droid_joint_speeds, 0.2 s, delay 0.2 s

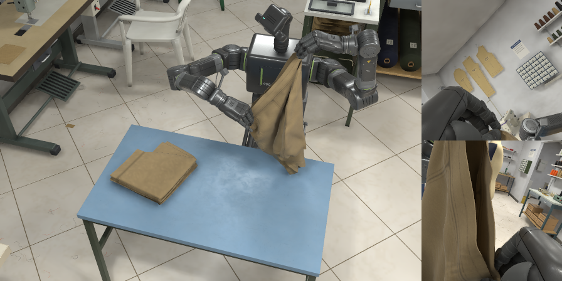R joints 110 33 -69 74 129 -71 -13, 540 -37 376, -25 42 -87, 42 86 29, 0, tips 16 39 124, 21 52 126, 3 47 125, -12 47 122, -28 86 110. L joints 118 26 -25 66 112 -83 -13, 467 111 659, 14 -73 -67, -14 66 -74, 0, tips 18 -49 121, 21 -62 126, 4 -53 124, -12 -51 122, -28 -53 109. Torso joints 172. Base. Camera 1862 186 1565, -69 -20 -70, -27 96 -1

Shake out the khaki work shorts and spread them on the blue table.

[0.12, 0.33, -0.02, 0.39, -0.29, 0.29, 0.37, 1.00, 0.000, 0.000, 0.000, 0.000, 0.000, 0.000, 0.000, 0.000, 0.000, 0.000, 0.000, 0.000, 0.000, 0.000, 0.000, 0.03, 0.15, -0.11, 0.24, -0.28, 0.11, 0.30, 1.00, 0.000, 0.000, 0.000, 0.000, 0.000, 0.000, 0.000, 0.000, 0.000, 0.000, 0.000, 0.000, 0.000, 0.000, 0.000, 0.000, 0.000, 0.000, 0.00]
